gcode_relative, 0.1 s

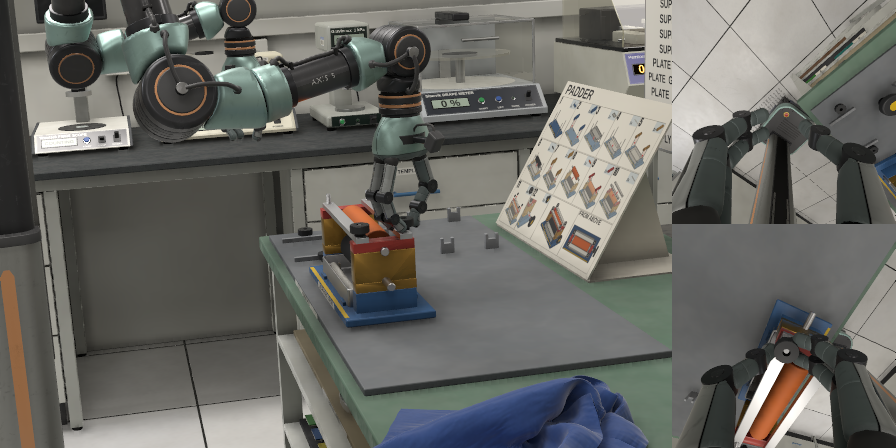R 419 -334 972, 0 0 -100, -95 -30 0, 16, tips 0 -16 145, 12 18 146, -12 16 146. L 380 333 1017, 0 0 -100, 59 -81 0, 32, tips 0 25 146, 12 -24 147, -12 -24 147. Base. Camera -188 -1747 1332, 33 92 -23, 94 -35 -5

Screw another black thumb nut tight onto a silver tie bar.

T1 G91 G1 X0.0 Y0.0 Z0.0 A0.0 B0.1 C-0.3 S3.2
T1 M100 (thumb) 0.0 -7.6 3.0
T1 M100 (index) 0.0 6.0 2.0
T1 M100 (middle) 0.0 6.1 2.0
T2 G91 G1 X0.0 Y0.0 Z0.0 A0.0 B0.0 C0.0 S32.3
